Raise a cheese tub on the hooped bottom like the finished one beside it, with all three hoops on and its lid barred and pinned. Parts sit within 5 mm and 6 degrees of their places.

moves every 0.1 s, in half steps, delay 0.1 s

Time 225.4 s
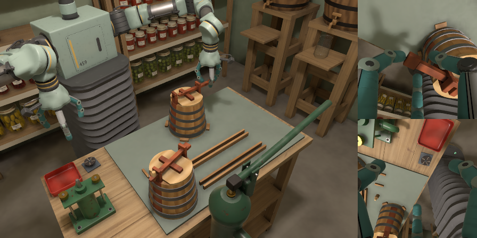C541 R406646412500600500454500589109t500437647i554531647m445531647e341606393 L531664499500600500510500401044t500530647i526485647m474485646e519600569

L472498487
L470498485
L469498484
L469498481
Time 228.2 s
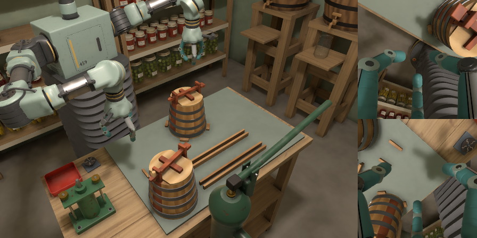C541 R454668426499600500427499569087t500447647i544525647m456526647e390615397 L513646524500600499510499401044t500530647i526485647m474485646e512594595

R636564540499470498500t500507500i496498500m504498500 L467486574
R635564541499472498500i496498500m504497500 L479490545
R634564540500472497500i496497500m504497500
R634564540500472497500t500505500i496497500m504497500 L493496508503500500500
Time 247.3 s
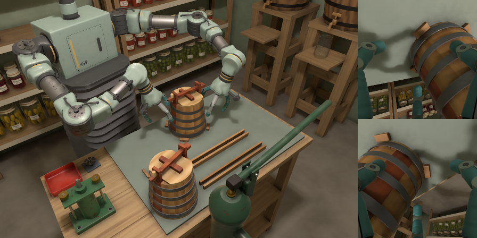C541 R479691477535594508437517576110t500437647i555532647m445532647e415645418 L534692488464593494471483406110t500563646i554468647m445469647e520618550

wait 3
R501498502 L492496499
R504498502 L489496499
R511498504501502502500 L482496496503500500500
R515498503 L478496495
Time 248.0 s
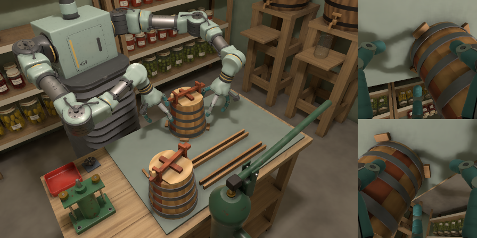C541 R480691477535593508437516576110t500437647i555532647m445532647e415645418 L534692487464593494471483406110t500563646i554468647m445469647e520618550

R518496504 L475496494
R518496504 L473496496
R515496503 L478496497
R512496503 L480496498
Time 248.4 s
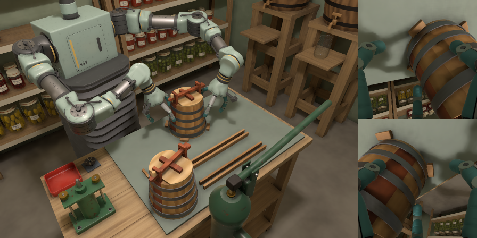C541 R482691477534594508438515577110t500437647i555532647m445532647e417645420 L531692487464593495471484406110t500563646i554468647m445469647e520618550

R510496503
R507492502503498500500m499498500 L486494498502500503500
R505490503504498502500t500499500 L487494500504502505500t500500501
R505488503505498503500m498496500 L489492499507502505500
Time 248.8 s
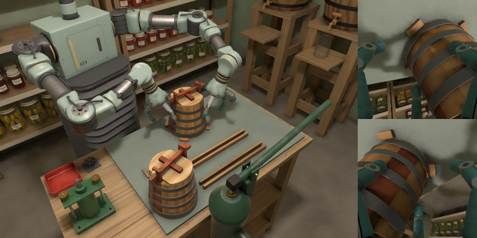C541 R483691477533594508438515577109t500438647i555532647m447534646e418644420 L530691486464593495472484405109t500563646i554468647m447467646e520618551

R504486502505498503500 L489492499507502505500m497503501
R504484502507498502500t500498500m497495500 L489492499507502505500t500501500m497504500
R504484502507498502500m497494500 L487492500505502506500
R504484502m496494500 L487494500505502506500m497505500
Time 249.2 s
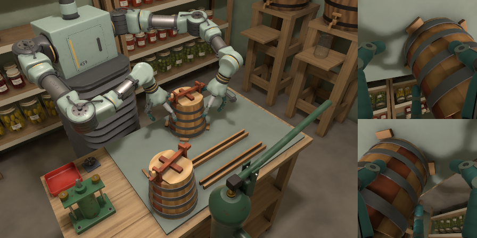C541 R484690477531595511438511578109t500438647i555532647m447534646e418644420 L530691486462593498472486405110t500562647i554468647m446466647e520618549

Rm496493500 L487494500m497505500
R504490502502498499500 Lt500501500m497505500
Rm495493500
Rm495492500 Lm496506500
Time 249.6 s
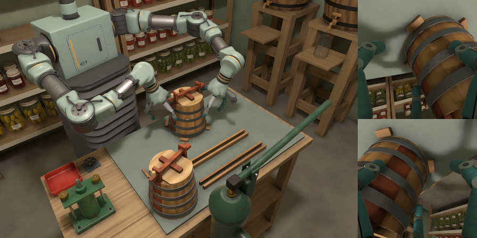C541 R483689477529595514438508578110t500437647i555532647m447533646e418644420 L530690487460592500473488405110t500563647i554468647m446467647e520617547

hold
Rm495492500 Lm496506500
Lm496506500
Rm494492500 Lm496507500
Rm494491500
R504494502 L489496499
R503494500502500499500 L489496499501502502500m495507500
R500494500 L490498497502502503500
R499496498t500501500 L492500499m495507500
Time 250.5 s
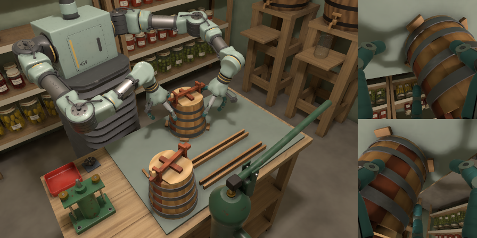C541 R483689478529595514437508578111t500436647i555532647m446532647e417644420 L530690487460592500472488405110t500564647i554468647m446468647e520617547

R499500498 L492504499
R499504498500500500500m495492499 L492506499t500499500
R500504500 L492506499m496507499
R500504500t500502500m496492499 L492504499
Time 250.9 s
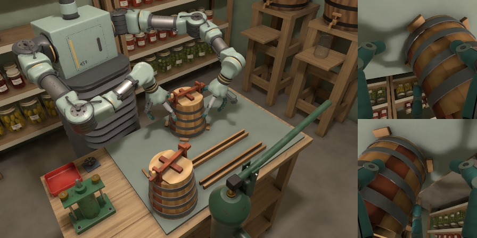C541 R483689477529595515437507577111t500436647i555532647m444531647e417644420 L530691487459591501472489405111t500565647i554468647m445469647e519618545

Lt500498500
R497500500t500503500m497493500 L493502501t500497500m497506500
R484498500m498493500 L505500506
R473498501 L517500512
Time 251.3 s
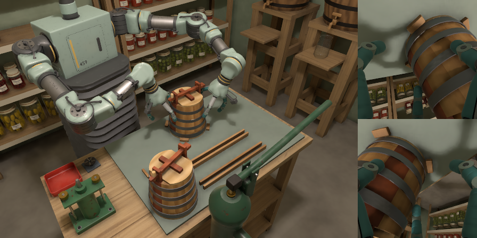C541 R482690478529595515437507577112t500436646i555532647m443530646e417644420 L530691487459591501472488405111t500564646i554468647m444470646e519618545

R470498501t500503500m499495500 L518500514t500496500m499505500
Rt500501500m500495500 Lt500498500m500503500
Rt500499501m503503501 L504496505t500501500m503496500
Rm504506501 Lm503495500
